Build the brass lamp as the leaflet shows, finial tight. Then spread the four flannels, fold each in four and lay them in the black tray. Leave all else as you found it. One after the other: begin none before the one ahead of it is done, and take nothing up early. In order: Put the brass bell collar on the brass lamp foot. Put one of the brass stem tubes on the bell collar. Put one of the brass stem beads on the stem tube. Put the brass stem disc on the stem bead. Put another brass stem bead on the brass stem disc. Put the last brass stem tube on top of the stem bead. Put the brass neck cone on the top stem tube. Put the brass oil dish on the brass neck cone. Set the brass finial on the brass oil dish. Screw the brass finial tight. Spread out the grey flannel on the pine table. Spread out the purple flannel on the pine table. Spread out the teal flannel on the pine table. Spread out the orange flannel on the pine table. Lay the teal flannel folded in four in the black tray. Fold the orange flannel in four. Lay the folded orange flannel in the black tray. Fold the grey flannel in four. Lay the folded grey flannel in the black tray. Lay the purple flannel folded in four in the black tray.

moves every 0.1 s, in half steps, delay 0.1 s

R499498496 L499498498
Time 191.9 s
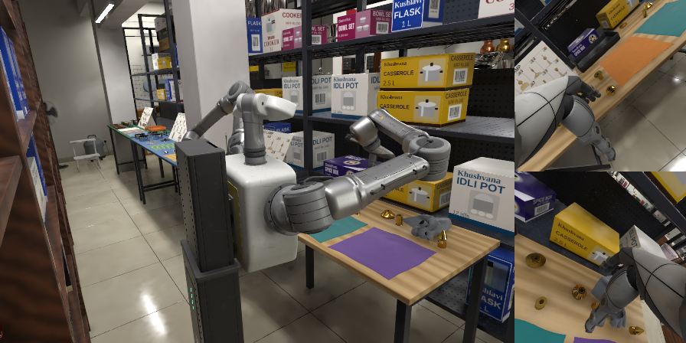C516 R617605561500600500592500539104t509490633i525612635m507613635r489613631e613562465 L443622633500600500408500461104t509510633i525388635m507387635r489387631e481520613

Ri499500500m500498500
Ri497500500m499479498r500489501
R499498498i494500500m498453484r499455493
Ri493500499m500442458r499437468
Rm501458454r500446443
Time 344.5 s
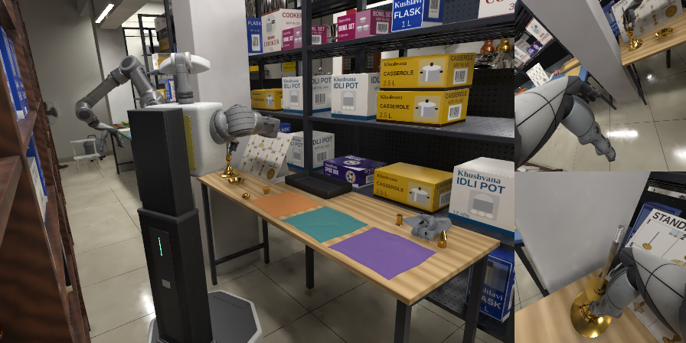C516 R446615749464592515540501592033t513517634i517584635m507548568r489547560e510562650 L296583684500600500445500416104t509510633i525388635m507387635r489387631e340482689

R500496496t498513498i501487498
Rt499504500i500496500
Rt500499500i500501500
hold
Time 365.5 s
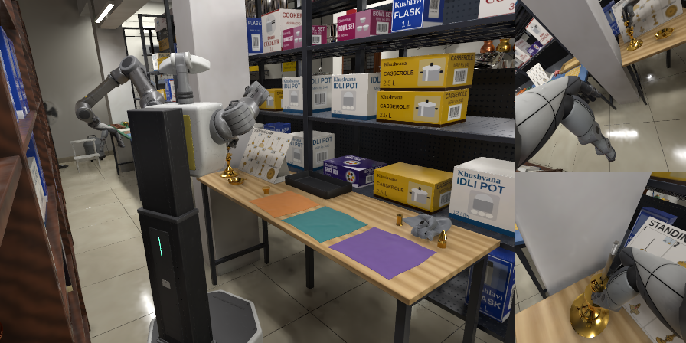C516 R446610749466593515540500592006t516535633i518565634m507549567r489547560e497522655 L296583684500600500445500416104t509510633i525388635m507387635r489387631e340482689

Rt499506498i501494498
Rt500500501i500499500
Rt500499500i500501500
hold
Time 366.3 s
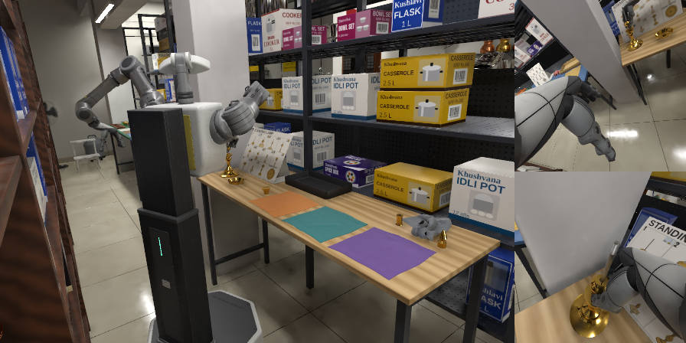C516 R446610749466593515540500592013t515530633i517570635m507549568r489547560e497522655 L296583684500600500445500416104t509510633i525388635m507387635r489387631e340482689

Rt497485500i499516500r500497507
Rt497482500i499519500m500500506r500497507
Rt497483500i499516500m500500506r500499506
Rt499493500i500507500m500500506
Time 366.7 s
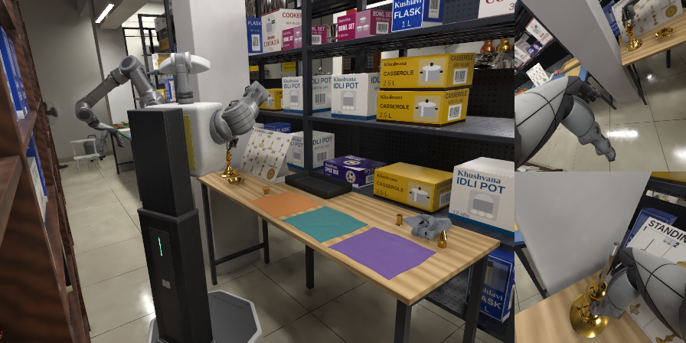C516 R446610749466593515540500592043t512511633i516591635m507548575r489543569e497522655 L296583684500600500445500416104t509510633i525388635m507387635r489387631e340482689

Rt500500501i500499500m500499505
Rr500500501
hold
hold
R515490490t500499500i500498501
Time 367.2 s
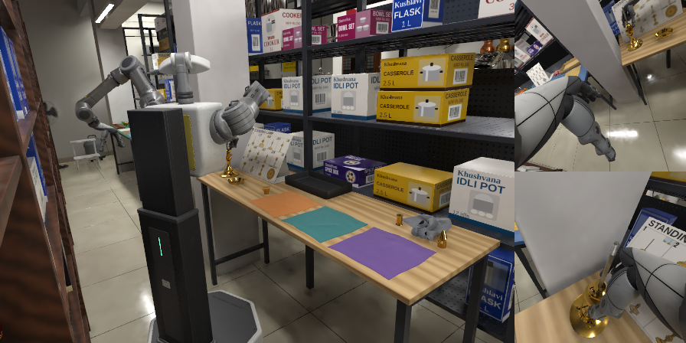C516 R446610749466593515540500592042t512510634i516591635m507547580r489543571e497522655 L296583684500600500445500416104t509510633i525388635m507387635r489387631e340482689

R534478482t500502500i500494501
R552468473501502502500t501505500i500495500
R562464461t501508500i500496500
R563468447501504502500t499500500i500497500
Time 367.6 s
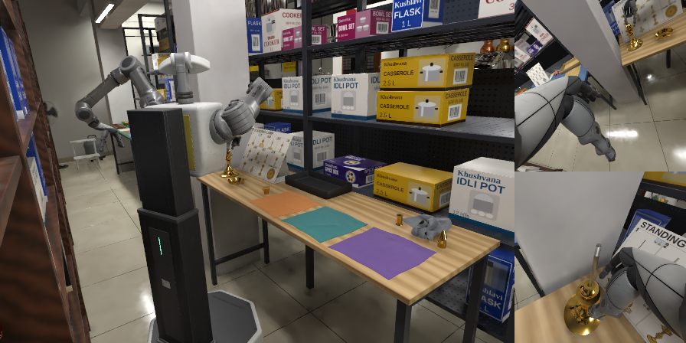C516 R454605745465592516541500591037t512513634i516585636m507547580r489543571e506514650 L296583684500600500445500416104t509510633i525388635m507387635r489387631e340482689

R559474436501506502500t500505499i501491499m500500498r500500498
R554482429501508502500t500498500i500499500m499500500r500500501
R553484427501510502500t500502500m500500501r500500501
R554484425499510503500t500501500e537454462
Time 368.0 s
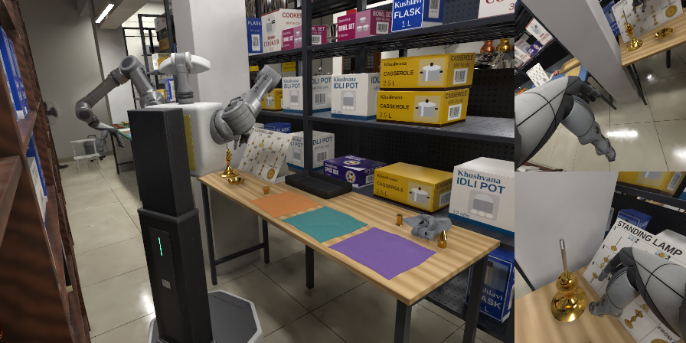C516 R467600732465592519545499589031t513516634i517581635m507547579r489543571e515501642 L296583684500600500445500416104t509510633i525388635m507387635r489387631e340482689

R554486425499508503500
R558488430501508502500
R562490433501510502500
R566494437498512501500
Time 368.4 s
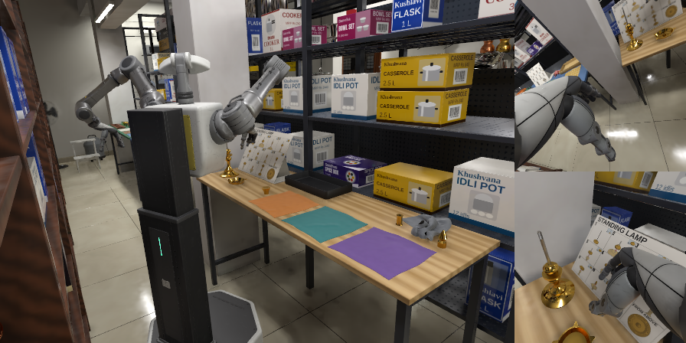C516 R479597717464591522551499586031t513518634i516583636m507547581r489543571e527494632 L296583684500600500445500416104t509510633i525388635m507387635r489387631e340482689

R569496440497512499500e545484456
R570496442497512499500e543486455
R570494442500512500500e546488452
R572494442500512500500
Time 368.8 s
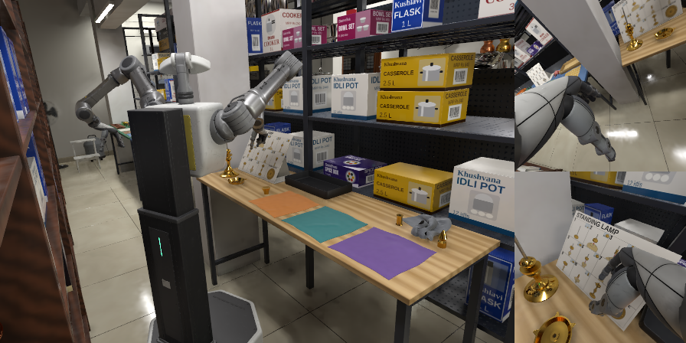C516 R494596705466591525559500581031t513518634i516583636m507547581r489543571e538492621 L296583684500600500445500416104t509510633i525388635m507387635r489387631e339482689

R572496443500512500500
R570496444497512499500
R569496445497512499500e534490446
R570496442500512500500e533492442
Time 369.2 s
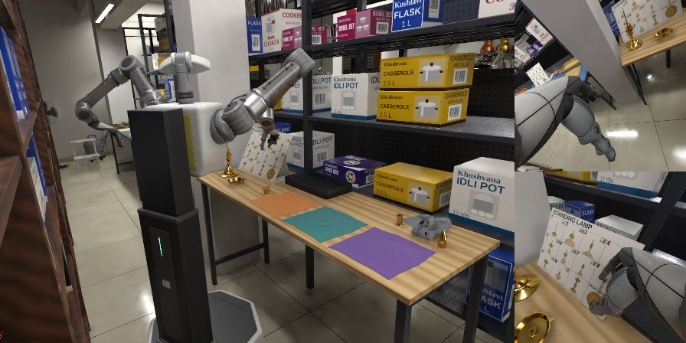C516 R510595693468591528566500575031t513518634i516583636m507547581r489543571e548490608 L296583684500600500445500416104t509510633i525388635m507387635r489387631e339482689

R568496443500512500500
R570500442500516500500
R570504442499518498500
R568506443497518499500
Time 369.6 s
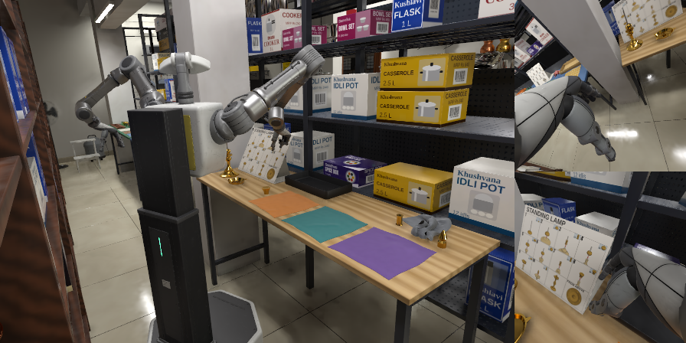C516 R525595681471590532574500567031t513518634i516583636m507547581r489543571e556491594 L296583684500600500445500416104t509510633i525388635m507387635r489387631e339482689

R568504443500518500500
R568504443500518500500e536524428
R568506443500518500500e533526427
R569506440500518500500e529532422
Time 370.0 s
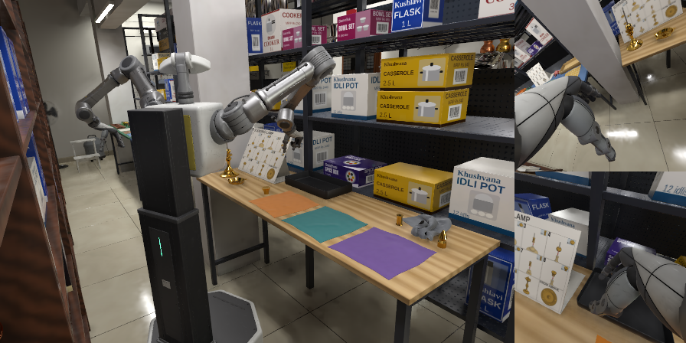C516 R540596669476591535582500557031t513518634i516583636m507547581r489543571e563495578 L296583684500600500445500416104t509510633i525388635m507387635r489387631e339482689

R570506442500518500500e524530424
R570506442500520500500e517524429
R568506443500520500500e516530425
R566506444499518498500e511532429
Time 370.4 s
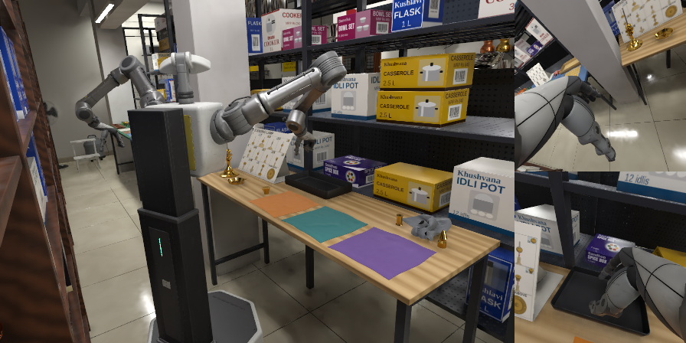C516 R556598657481590538590500544031t513518634i516583636m507547581r489543571e568501560 L296583684500600500445500416104t509510633i525388635m507387635r489387631e339482689

R568504443499518498500e504520434
R567506441500520500500e501522433
R564508440500520500500e500526434
R559510436500520500500
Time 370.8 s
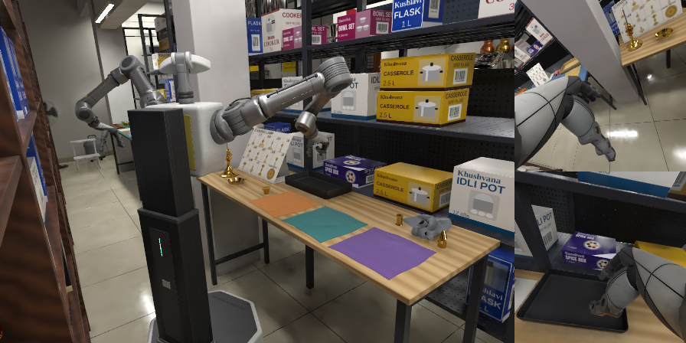C516 R571600645487591540595500531031t513518634i516583636m507547581r489543571e568507544 L296583684500600500445500416104t509510633i525388635m507387635r489387631e339482689

R553512432500522500500
R549514429500524500500
R547516428499526498500
R546518426499526498500
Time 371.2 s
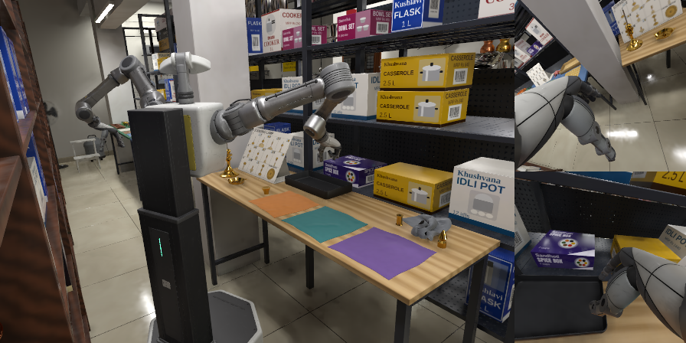C516 R583603630494591542599500514031t513518634i516583636m507547581r489543571e566511531 L296583684500600500445500416104t509510633i525388635m507387635r489387631e339482689

R546518426500524500500
R547518428500524500500
R547516428500524500500
R549516427500524500500
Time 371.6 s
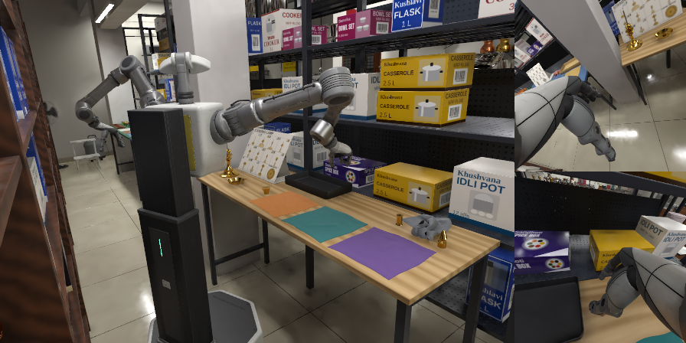C516 R594607614502590543600500496031t513518634i516583636m507547581r489543571e563514520 L296583684500600500445500416104t509510633i525388635m507387635r489387631e339482689

R547516428499524498500
R547516428499524498500
R547518428498526501500
R547516428498526501500
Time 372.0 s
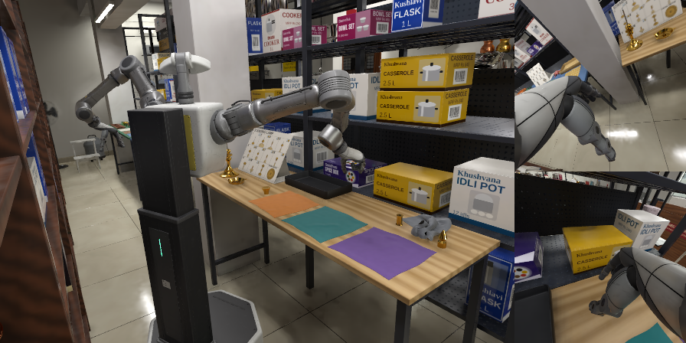C516 R605611598510590542597500478031t513518634i516583636m507547581r489543571e559516513 L297583684500600500445500416104t509510633i525388635m507387635r489387631e340482689

R545516429500524500500
R542518426500524500500
R539518424499524498500
R534518424499522498500
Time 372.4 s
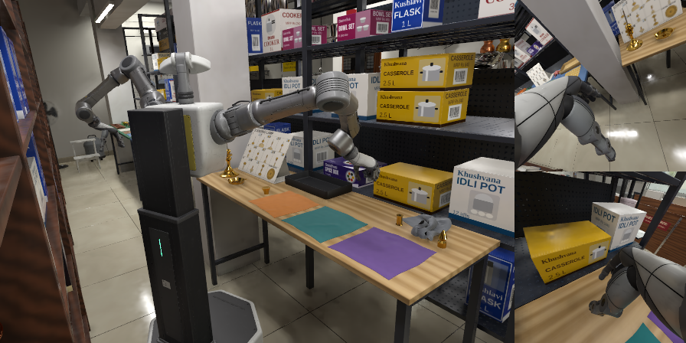C516 R615615582516591539592501460031t513518634i516583636m507547581r489543571e557517509 L297583684500600500445500416104t509510633i525388635m507387635r489387631e340482689

R531520421500522500500
R530522419500522500500
R530520419499522498500
R530520419499522498500
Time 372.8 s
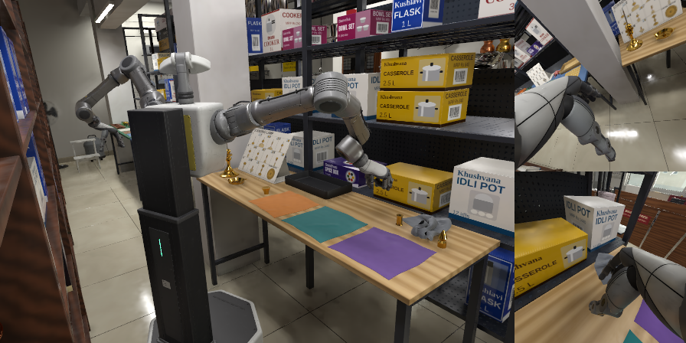C516 R622620565523590536584501445031t513518634i516583636m507547581r489543571e555517506 L297583684500600500445500416104t509510633i525388635m507387635r489387631e340482689

R529522422498520501500
R527528427498518501500
R523532437500516500500
R515534457499510498500
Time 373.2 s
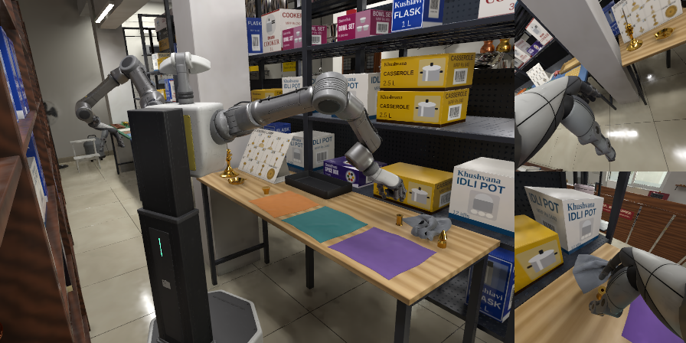C516 R629626548528591532575500434031t513518634i516583636m507547581r489543571e556518507 L297583684500600500445500416104t509510633i525388635m507387635r489387631e340482689

R508532476499504498500
R504518488
R499504496
hold
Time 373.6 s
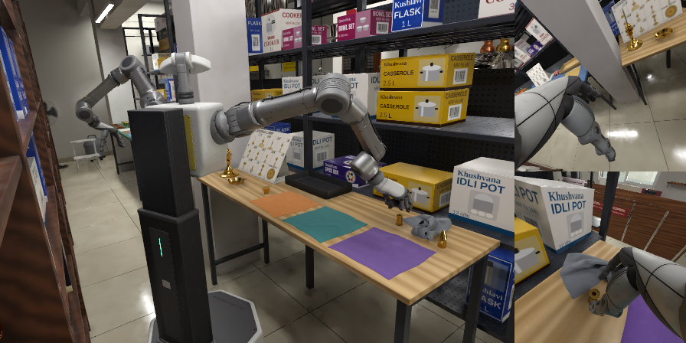C516 R631631544529590531573500431031t513518634i516583636m507547581r489543571e558518511 L297583684500600500445500416104t509510633i525388635m507387635r489387631e340482689

hold
hold
hold
R498500501
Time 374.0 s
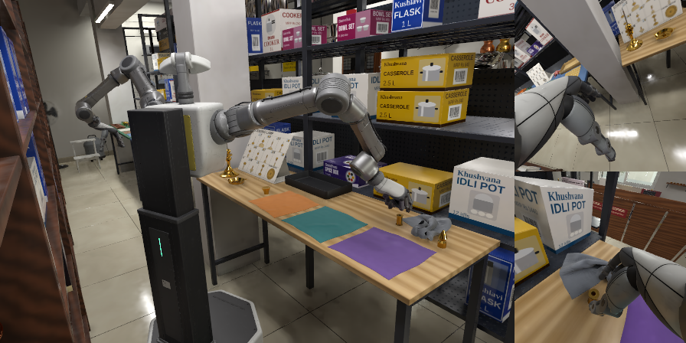C516 R631631543529591531573500431031t513518634i516583636m507547581r489543571e558518511 L297583684500600500445500416104t509510633i525388635m507387635r489387631e340482689

R498500501
R498498501
hold
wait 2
R500506500500504500500t501504500i500496500
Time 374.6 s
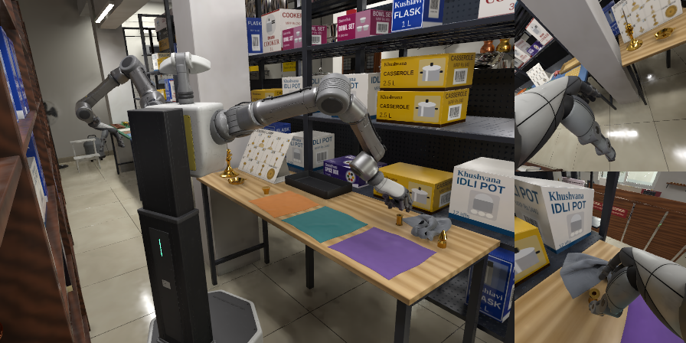C516 R631631544529591531573500431031t513518634i516583636m507547581r489543571e559518511 L297583684500600500445500416104t509510633i525388635m507387635r489387631e340482689

R500514500500506500500t500502500i500497500
R501524502500508500500t501508499i501492499m500500498r500500498
R501530502500510500500t500502500i500498500m499500500r499500500
R501534502500510500500t500502500i500496500r499500500e523522530
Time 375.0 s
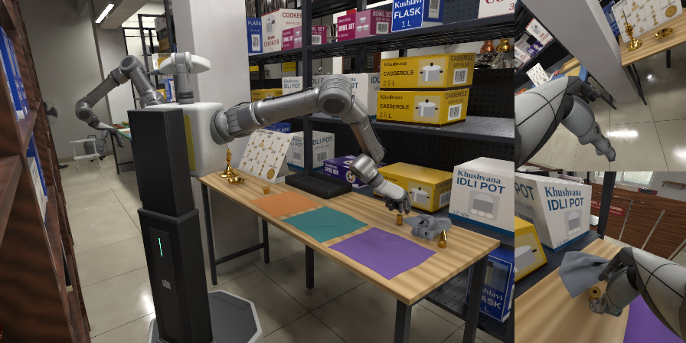C516 R631636544531591529569500428023t514523634i517578635m507547580r489543571e563520517 L297583684500600500445500416104t509510633i525388635m507387635r489387631e340482689

R501532502500510500500t500507499i500492498m500500498r500500498e517522521
R499526498500508500500t500500501i500501500m501500500r501500500
R501516502500506500500t500499500m500500501
R500508500r500500502
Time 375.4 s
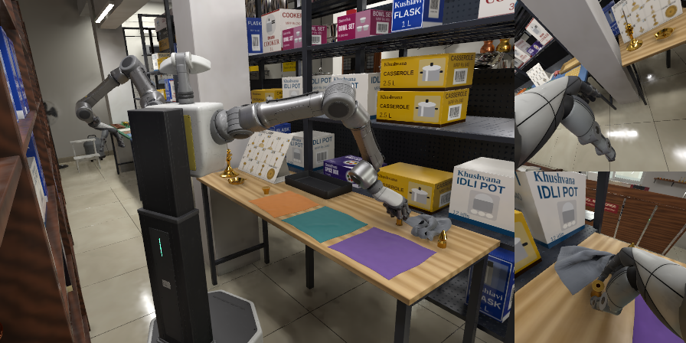C516 R632642544532591527564500423019t514526634i517575635m507547579r489543570e566525521 L297583684500600500445500416104t509510633i525388635m507387635r489387631e340482689

hold
Rt500499500
hold
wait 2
Rt500503500i499496500
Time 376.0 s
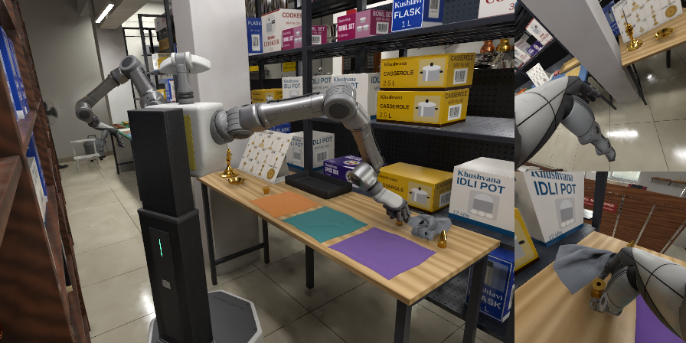C516 R632643545533591527564500423024t514523634i517579636m506547580r489543572e566525521 L297583684500600500445500416104t509510633i525388635m507387635r489387631e340482689

Rt501505500i500495500
Ri500495500
Rt501504500i500494500
Ri500495500
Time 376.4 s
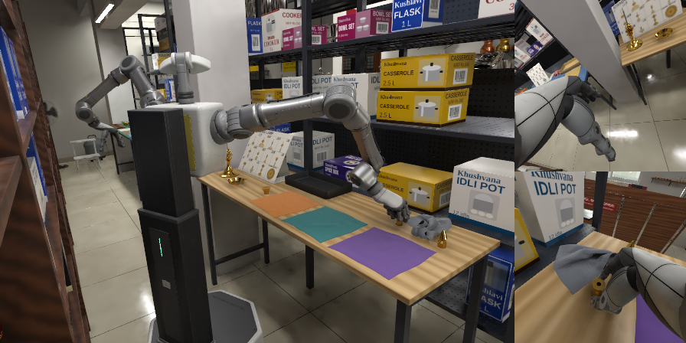C516 R632643545533591527564500423016t515528634i517573636m506547580r489543572e566525521 L297583684500600500445500416104t509510633i525388635m507387635r489387631e340482689

Rt501503501i500494500
Rt500503501i500494500
Rt501504500i500494500
Rt501506500i500493500
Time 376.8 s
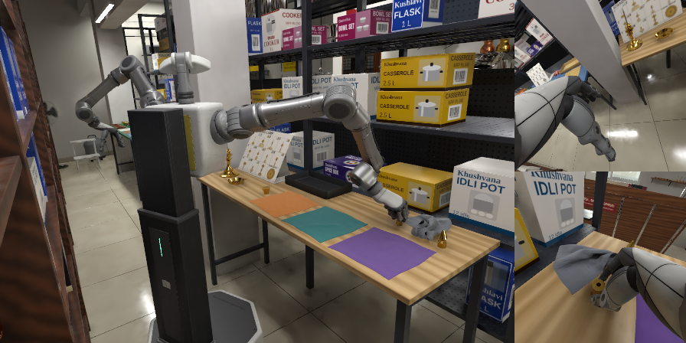C516 R632643545533591527564500423009t515531635i517567636m506547580r489543572e566525521 L297583684500600500445500416104t509510633i525388635m507387635r489387631e340482689

Rt501506500i500499500
Rt501505499i501494498m500500499r500500499
Rt501511496i502488495m500500497r500500497
Rt501516494i503481493
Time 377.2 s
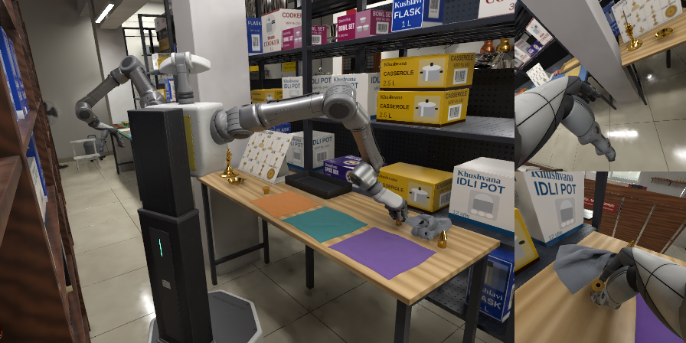C516 R632643545533591527564500423007t516533635i517565636m506547580r489543570e566525521 L297583684500600500445500416104t509510633i525388635m507387635r489387631e340482689

Rt502518494m500500496r500500497
Rt502518494m500500497r500500497
Rt502518494m500500497r500500497
Rt501518495m500500497r500500497
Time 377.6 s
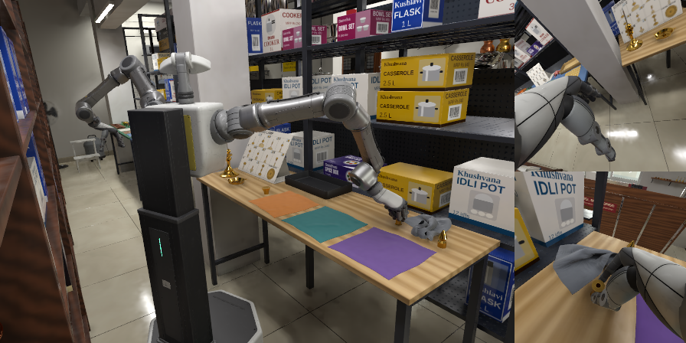C516 R632643545533591527564500423006t516533634i517564635m507547576r489544566e566525521 L297583684500600500445500416104t509510633i525388635m507387635r489387631e340482689

Rt501517495m500500497r500501497
Rt501517495m500500497r500501497
Rt501518495m500500497r500501497
Rt501518495m500500497r500501497
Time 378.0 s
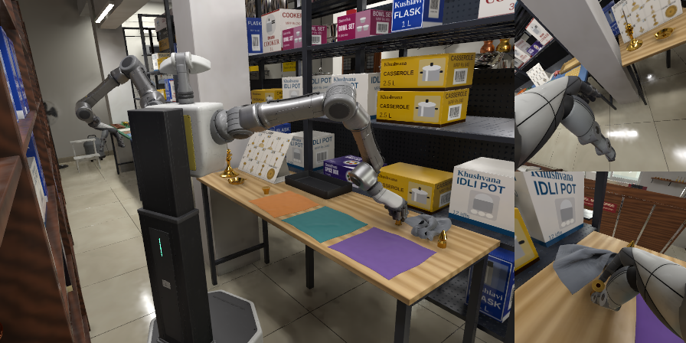C516 R632643545533591527564500423006t516533634i517564635m507547572r489545563e566525521 L297583684500600500445500416104t509510633i525388635m507387635r489387631e340482689

Rt501518495m500500497
Rt501518495m500500497r500501499
Rt501518495m500501498r500501499
Rt501518494m500501498
Rt501517494
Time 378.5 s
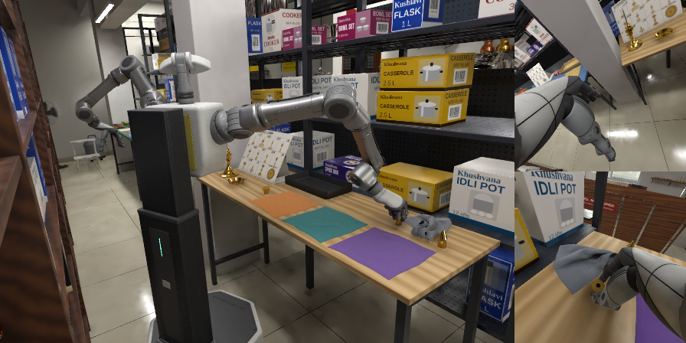C516 R632643545533591527564500423007t516533634i517564635m507548568r489546560e566525521 L297583684500600500445500416104t509510633i525388635m507387635r489387631e340482689

Rt501517494
R498486501t501517495
R498468501500498500500t501517495
R494450507500494500500t501517495
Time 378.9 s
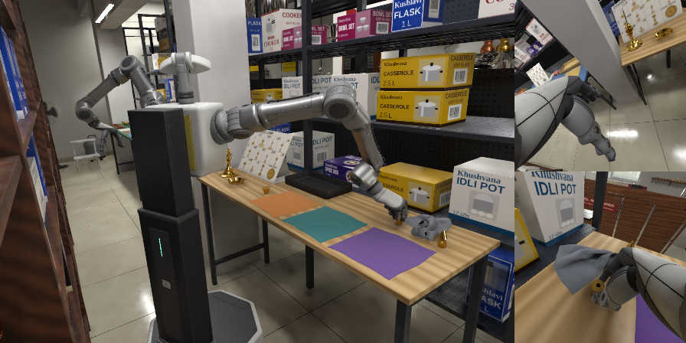C516 R632641545532591527564500423007t516533634i517564635m507549567r489546560e565523519 L297583684500600500445500416104t509510633i525388635m507387635r489387631e340482689

R490434517500490500500t501518495
R485432532500486500500t501518495
R477444550502482499500t501517495
R472454565502478499500t501517495
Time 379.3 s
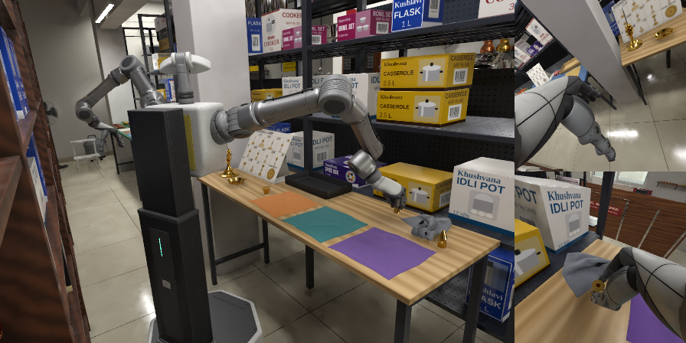C516 R629628550530591529570500429007t516533634i517564635m507549567r489546560e559518511 L297583684500600500446500416104t509510633i525388635m507387635r489387631e340482689

R470458570500476500500t501517495
R470460570500476500500t501518495
R467458569502476499500t501518495
R467458569503476501500t501518495
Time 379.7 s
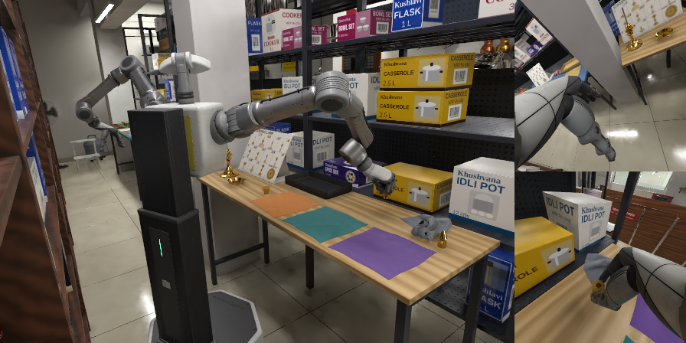C516 R623619566525591534582499442007t516533634i517564635m507549567r489546560e556516509 L297583684500600500445500416104t509510633i525388635m507387635r489387631e340482689

R469460568501476502500t501518494
R467460569500474500500t501517494
R463462570502474499500t501517494
R458466568502476499500t501517495
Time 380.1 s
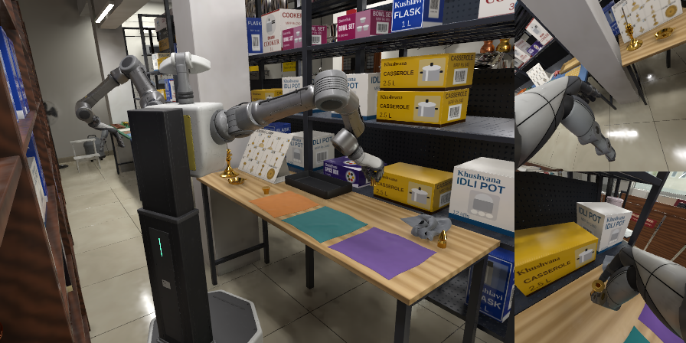C516 R615611582518591538591499458007t516533634i517564635m507549567r489546560e556515508 L297583684500600500445500416104t509510633i525388635m507387635r489387631e340482689

R453470566500476500500t501517495
R450472565501476502500t501517495
R451472567503476501500t501518495
R450472565502476499500t501518495
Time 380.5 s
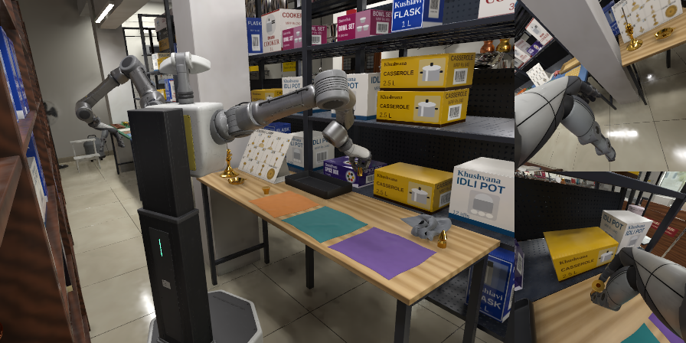C516 R605604597510591540597500475007t516533634i517564635m507549567r489546560e557515511 L297583684500600500445500416104t509510633i525388635m507387635r489387631e340482689

R450474565500476500500t501518495
R451472567501476502500t501517495
R451472567501478502500t501517494
R450472565502478499500t501518494
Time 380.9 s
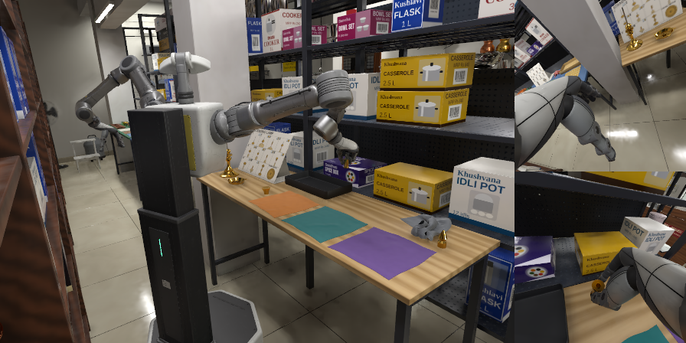C516 R594598612503591542600500493007t516533634i517564635m507549567r489546560e561515516 L297583684500600500445500416104t509510633i525388635m507387635r489387631e340482689

R450472565502476499500t501518494
R450472565501476502500t501517495e517492543
R451472567501476502500t501517495
R451470567502476499500t501517495
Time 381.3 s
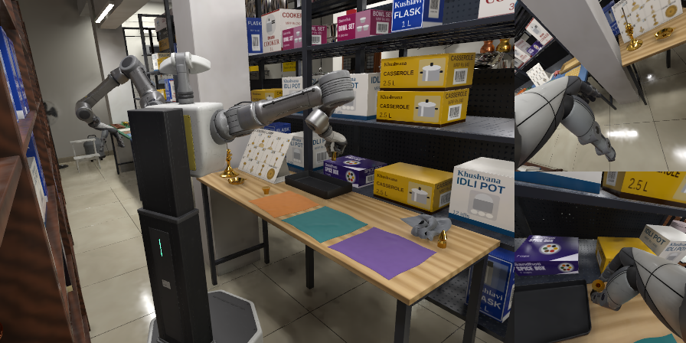C516 R583593627496591542599500511007t516533634i517564635m507549567r489546560e564514524 L297583684500600500445500416104t509510633i525388635m507387635r489387631e340482689

R450474565500476500500t501517495
R448474564501478502500t500517495
R444476561503480501500t500517495
R440480556502480499500t500517495
